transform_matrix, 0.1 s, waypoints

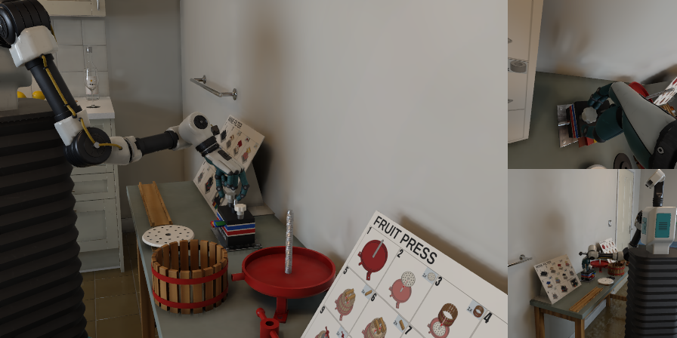R 449 -447 120, 0 0 -100, 39 -92 0, 40, tips 15 19 125, 24 74 126, 6 75 125, -10 41 63, -22 40 57. Base. Camera -539 -1436 596, 71 65 -27, 68 -74 1
matrix: 0.921 0.390 -0.002 0.449 0.390 -0.921 -0.005 -0.447 -0.003 0.004 -1.000 0.120; gripper: 0.040; thumb: 0.015 0.019 0.125; index: 0.024 0.074 0.126; middle: 0.006 0.075 0.125; ring: -0.010 0.041 0.063; little: -0.022 0.040 0.057
base: 0.000 0.000 0.000

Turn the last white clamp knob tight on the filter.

matrix: 0.637 0.771 -0.001 0.450 0.771 -0.637 -0.003 -0.448 -0.003 0.001 -1.000 0.120; thumb: 0.014 0.019 0.125; index: 0.024 0.074 0.125; middle: 0.006 0.074 0.125; ring: -0.010 0.041 0.065; little: -0.022 0.040 0.058
